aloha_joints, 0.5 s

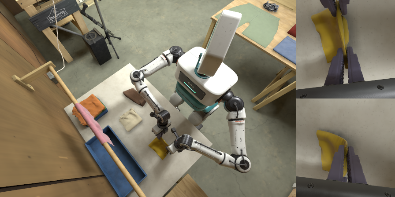R joints 89 8 -94 95 75 -75 -1, 451 79 58, 23 17 -96, -97 1 -23, 8. L joints 66 52 -68 119 71 -84 -29, 452 173 59, 23 -17 -96, -97 2 -24, 9. Torso joints 293. Base. Camera 611 214 1152, -24 -35 -91, -78 62 -4
[1.157, 0.906, -1.184, 2.074, 1.247, -1.474, -0.510, 0.07, 1.551, 0.138, -1.647, 1.667, 1.310, -1.313, -0.015, 0.06, 0.293, 0.000, 0.000, 0.000]

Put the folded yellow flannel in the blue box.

[1.178, 0.912, -1.168, 2.101, 1.222, -1.480, -0.488, 0.06, 1.582, 0.142, -1.643, 1.693, 1.273, -1.324, 0.001, 0.04, 0.293, 0.000, 0.000, 0.000]
